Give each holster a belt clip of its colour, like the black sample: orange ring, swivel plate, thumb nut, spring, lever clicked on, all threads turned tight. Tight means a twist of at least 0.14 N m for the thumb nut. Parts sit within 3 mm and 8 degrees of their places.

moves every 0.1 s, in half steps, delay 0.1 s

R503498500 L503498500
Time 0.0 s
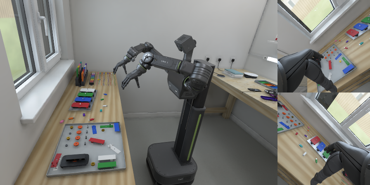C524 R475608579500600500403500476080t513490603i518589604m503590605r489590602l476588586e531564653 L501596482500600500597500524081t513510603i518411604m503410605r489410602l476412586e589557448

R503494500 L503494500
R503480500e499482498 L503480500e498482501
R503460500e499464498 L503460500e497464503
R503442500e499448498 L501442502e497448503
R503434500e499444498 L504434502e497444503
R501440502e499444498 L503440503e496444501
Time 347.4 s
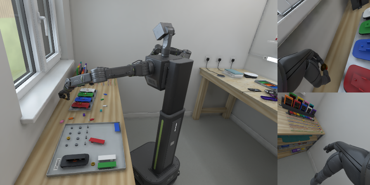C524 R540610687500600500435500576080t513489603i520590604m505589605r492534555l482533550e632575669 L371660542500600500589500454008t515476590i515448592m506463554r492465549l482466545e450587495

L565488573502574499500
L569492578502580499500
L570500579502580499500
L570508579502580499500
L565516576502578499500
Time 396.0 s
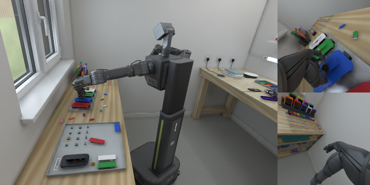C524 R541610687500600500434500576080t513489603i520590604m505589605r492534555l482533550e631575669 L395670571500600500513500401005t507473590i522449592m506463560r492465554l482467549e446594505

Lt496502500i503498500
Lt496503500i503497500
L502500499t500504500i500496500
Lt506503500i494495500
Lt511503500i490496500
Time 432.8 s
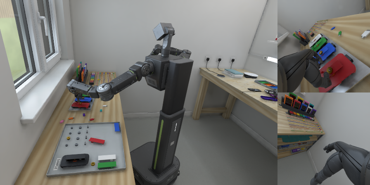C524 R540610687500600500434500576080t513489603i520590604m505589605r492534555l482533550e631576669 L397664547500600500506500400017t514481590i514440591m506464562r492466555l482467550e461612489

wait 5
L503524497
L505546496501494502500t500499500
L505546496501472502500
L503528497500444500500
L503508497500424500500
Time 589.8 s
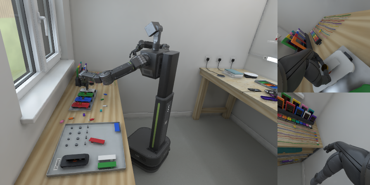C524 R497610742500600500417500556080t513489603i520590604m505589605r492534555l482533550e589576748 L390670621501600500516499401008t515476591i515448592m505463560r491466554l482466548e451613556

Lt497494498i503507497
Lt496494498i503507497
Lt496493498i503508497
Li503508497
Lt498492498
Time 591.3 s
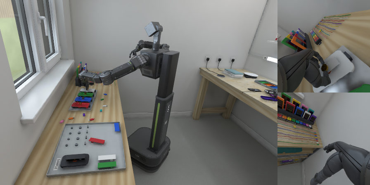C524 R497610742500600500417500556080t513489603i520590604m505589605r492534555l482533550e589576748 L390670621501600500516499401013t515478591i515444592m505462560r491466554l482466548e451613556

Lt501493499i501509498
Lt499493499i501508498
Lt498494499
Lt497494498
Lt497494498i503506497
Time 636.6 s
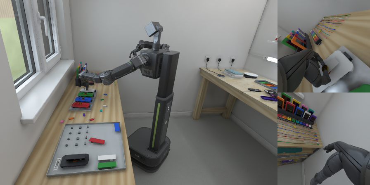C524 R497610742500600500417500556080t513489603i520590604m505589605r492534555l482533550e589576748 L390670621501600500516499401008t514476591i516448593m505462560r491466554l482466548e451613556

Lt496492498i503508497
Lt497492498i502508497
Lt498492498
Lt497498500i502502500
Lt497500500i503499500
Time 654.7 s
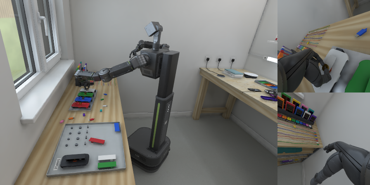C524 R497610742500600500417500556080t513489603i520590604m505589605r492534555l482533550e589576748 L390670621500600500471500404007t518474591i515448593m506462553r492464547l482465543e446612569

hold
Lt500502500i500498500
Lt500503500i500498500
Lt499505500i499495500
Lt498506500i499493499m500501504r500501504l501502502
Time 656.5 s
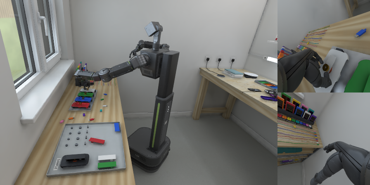C524 R497610742500600500417500556080t513489603i520590604m505589605r492534555l482533550e589576748 L390669621500600500470500405017t514481591i514440592m506464562r492466556l482467550e446612569

L503452497e492468481
L503450497e491466484
L502454499e492468488
L502470499
hold
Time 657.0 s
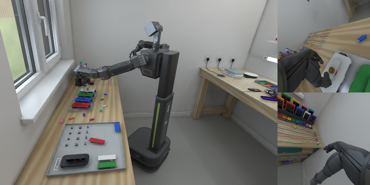C524 R497610742500600500417500556080t513489603i520590604m505589605r492534555l482533550e589575748 L390660621499600500470500405017t514481591i514440592m506464562r492466556l482467550e445606565

hold
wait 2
Lt500501502i500498503m499500503
Lt500507509i500490510m499497516
Lt501518513i502480513m499486533
Lt499525510i504479509m500459538
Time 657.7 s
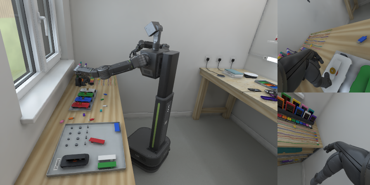C524 R497610742500600500417500556080t513489603i520590604m505589605r492534555l482533550e589575748 L390659621500600500470500405021t514483594i514436597m505464568r492466556l482467550e445604564

Lt499521504i505483502m501457526
Lt498511499i504492499m501465508
Lt499504499i503497499m501481500
hold
hold
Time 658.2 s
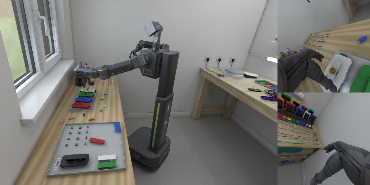C524 R497610742500600500417500556080t513489603i520590604m505589605r492534555l482533550e589575748 L390659621500600500470500405081t513510603i519412605m505415605r492466556l482467550e445604564

L503496500
L503494500
L502490499
L502490499
L502490499
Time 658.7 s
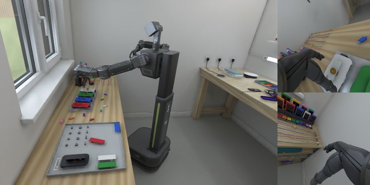C524 R497610742500600500417500556080t513489603i520590604m505589605r492534555l482533550e589575748 L390658621500600500470500405081t513510603i520413605m506411605r492466556l482467550e445604564

hold
hold
hold
hold
B501499506
B503496518
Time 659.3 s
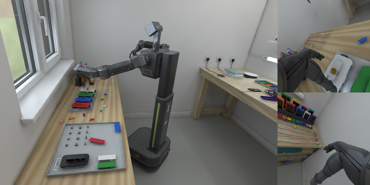C524 R497610742500600500417500556080t513489603i520590604m505589605r492534555l482533550e589575748 L390658621500600500470500405081t513510603i520413605m506411605r492466556l482467550e445604564

B506493533
B509490547
B511488559
B513486568
B514485573
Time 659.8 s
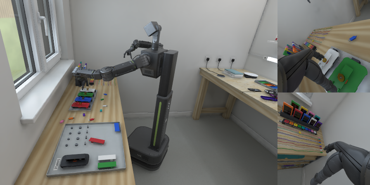C524 R477610737500600500409500542080t513489603i520590604m505589605r492534555l482533550e571575756 L391658601500600500485500401081t513510603i520413605m506411605r492466556l482467550e452604555

B515485575
B514485574
B513486570
B511487562
B510489551
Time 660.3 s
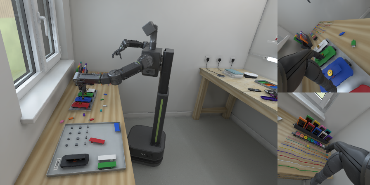C524 R447610722500600500402500517080t513489603i520590604m505589605r492534555l482533550e533575765 L399658568500600500512500401081t513510603i520413605m506411605r492466556l482467550e470604539

B507492538
B504496523
hold
hold
hold
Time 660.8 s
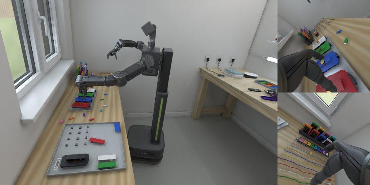C524 R437610714500600501400500508080t513489603i520590604m505589605r492534555l482533550e515575765 L404658556500600500521500402081t513510603i520413605m506411605r492466556l482467550e480604534

hold
L501500502
hold
hold
hold
L512490477500488500500t500497501i500503500m500504500
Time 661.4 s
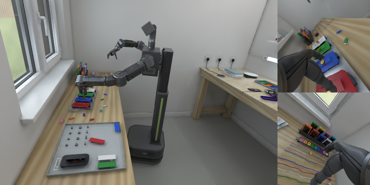C524 R437610715500600500400500508080t513489603i520590604m505589605r492534555l482533550e515575765 L404658557500600500521500402081t513510603i520413605m506411605r492466556l482467550e480604534

L521484451500474500500t500491501i500509500m500510500
L536480409500454500500t500489501i500510500m500512500
L548482380500438500500t500488500i500507499m500512500
L556488360500428500500t500489500i500508499m500512500
L558492353500424500500t500489500i500510500m500512500
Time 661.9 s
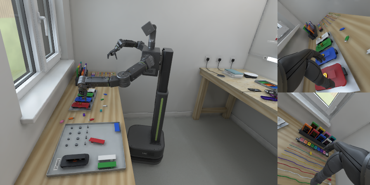C524 R437610715500600500400500508080t513489603i520590604m505589605r492534555l482533550e515575765 L408655545500600500541500409062t513499605i520425606m506424605r492466556l482467550e489602526

L557494351500422500500t500487500i500511500m500512500
L557496351500422500500t500489500i500512500m500512500
L559498350500422500500t500490500i500505500m500505500
L560500352500424500500t500497500i500506500m500504500
L560510352498424501500t500496500m500502500
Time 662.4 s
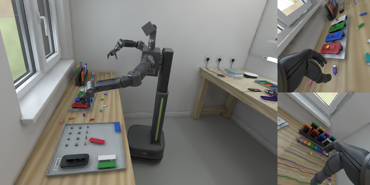C524 R437610714500600500400500508080t513489603i520590604m505589605r492534555l482533550e515575765 L420655514500600500583500444028t513482605i520440606m505441605r492466556l482467550e507594515

L557520357498426501500t501491498i500506499m500506499r500500499
L551534369497432500500t500498500i500501500m500501500r499500500
L543546387499440498500r499500500
L532548420499458498500r500500501
L519542455497476500500r501500500
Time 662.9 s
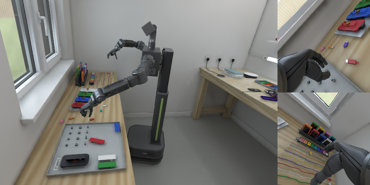C524 R437610714500600501400500508080t513489603i520590604m505589605r492534555l482533550e515575765 L430659485500600501600500491020t513477604i520444605m505444605r491466555l482467550e514589513

L511526482
hold
hold
L501500502500500500500
hold
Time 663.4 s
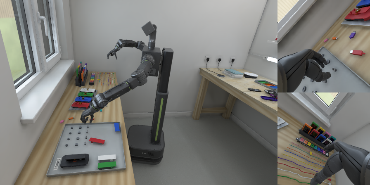C524 R437610714500600501400500508080t513489603i520590604m505589605r492534555l482533550e515575765 L432665479500600500600500502022t513478605i520444606m505443605r492466556l482467550e514592513

hold
hold
L501502507
L499504511
L496510514501500502500
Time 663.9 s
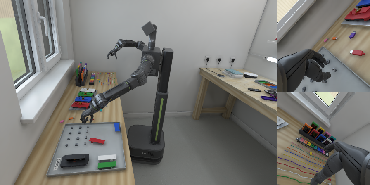C524 R437610714500600501400500508080t513489603i520590604m505589605r492534555l482533550e515575765 L432665480500600500600500502022t513478605i520444606m505443605r492466556l482467550e513592513

L496512514
L496518511
L498522510
L500528506
L501528504e487514506
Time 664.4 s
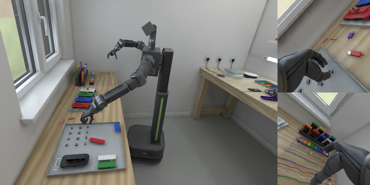C524 R437610714500600501400500508080t513489603i520590604m505589605r492534555l482533550e515575765 L431669482500600501600500502022t513478605i520444606m505443605r492466556l482467550e513594514

L501526502
L501520502
L501514502
hold
hold
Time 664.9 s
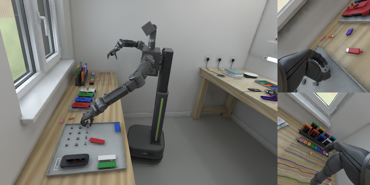C524 R437610714500600501400500508080t513489603i520590604m505589605r492534555l482533550e515575765 L431674482500600501600500502022t513478605i520444606m505443605r492466556l482467550e511597515

hold
Lt500496500i500504500m500503500
Lt500494500i500506500m500505500
Lt500494500i500506500m500505500
Lt500494500i500506500m500505500
Lt500495500i500506500m500505500
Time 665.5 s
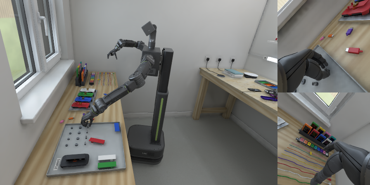C524 R437610714500600501400500508080t513489603i520590604m505589605r492534555l482533550e515575765 L431674482500600501600500502012t513473605i520449606m505448605r492466556l482467550e510597515

Lt500495500i500506500m500505500
Lt500499500i500506500m500506500
Lt500496499i499502499m500502499
Lt500492497i499502498m499503498r500500498l500500498
L503494500m499502498
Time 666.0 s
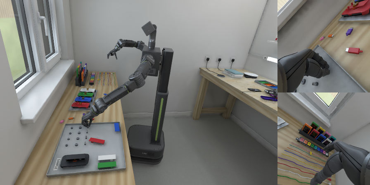C524 R437610714500600501400500508080t513489603i520590604m505589605r492534555l482533550e515575765 L431674482500600500600500502002t513470605i520457606m506453606r492466556l482467550e510597515

L503488500t500491497i500503499m500505498r500500497l500500498
L503476500t499495499i500502500m500505498l500500498
L501462502r499500498
L501446502i500500501r499499498
L501432502
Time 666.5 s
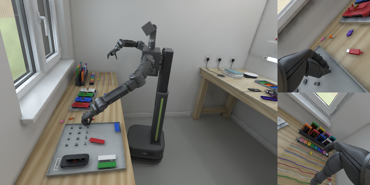C524 R437610714500600501400500508080t513489603i520590604m505589605r492534555l482533550e515575765 L431672482500600500600500502000t513468605i519459605m505452606r492466552l482467547e511595514

L501428502
L504432502
L503452500
L503472500
L501490502
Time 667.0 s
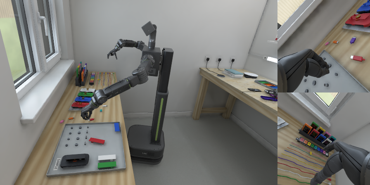C524 R437610714500600501400500508080t513489603i520590604m505589605r492534555l482533550e515575765 L431659482500600500600500502000t513468605i520458605m505452606r491466551l482467546e515588512

hold
Lt498494498i500501499l500499499
Lm500506497
L498494513
L489486533497498500500t499494498m500505498
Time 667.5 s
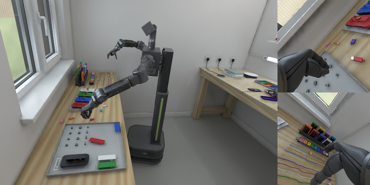C524 R437610714500600501400500508080t513489603i520590604m505589605r492534555l482533550e515575765 L431658482500600501600500502000t513467605i520459605m505452606r491465551l482466546e516587512

L473478567
L458478602r500500499
L446482628500498500500m499506497
L441488640
L437490645501496502500
